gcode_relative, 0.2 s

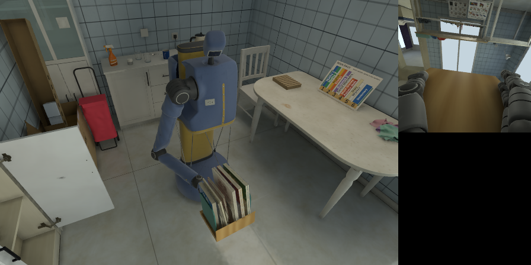R 756 -252 669, 97 1 23, 1 100 -5, 152, tips 0 -93 176, 15 90 178, -15 90 179. Base. Camera 1187 -648 1754, -68 34 -64, 44 90 1

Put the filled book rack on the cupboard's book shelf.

G91 G1 X-4.8 Y-27.5 Z-5.9 A-0.1 B-0.1 C-2.9 S152.3
